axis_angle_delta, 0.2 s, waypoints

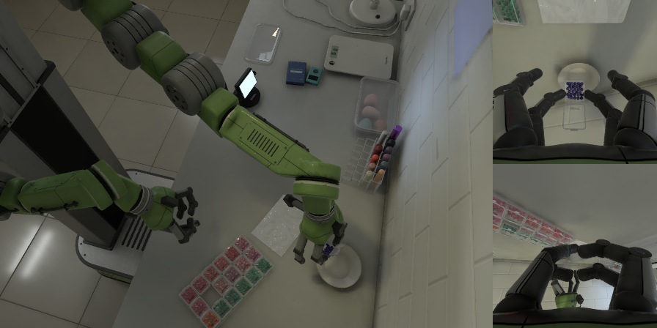R 392 -131 100, 55 15 -82, -28 96 -1, 0, tips 0 -1 147, 18 11 108, -18 11 108, -18 -11 108. L 697 -104 93, 22 -12 -97, 44 90 -1, 99, tips 18 57 147, 18 -57 147, -18 -22 145, -18 23 145. Camera 613 -378 904, -16 47 -87, 96 27 -3

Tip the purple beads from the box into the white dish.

right position: 0.1 -0.1 0.1; rotation: 0.25 0.00 -0.97 0.4; thumb: 0.0 0.1 -0.1; index: 0.0 0.0 0.0; middle: 0.0 0.1 0.1; ring: 0.0 -0.1 0.1
left position: 0.4 -0.1 0.0; rotation: 0.03 -0.99 0.12 1.4; gripper: 9.9; thumb: 0.0 0.0 0.0; index: 0.0 0.0 0.0; middle: 0.0 1.5 -0.5; ring: 0.0 -1.5 -0.5
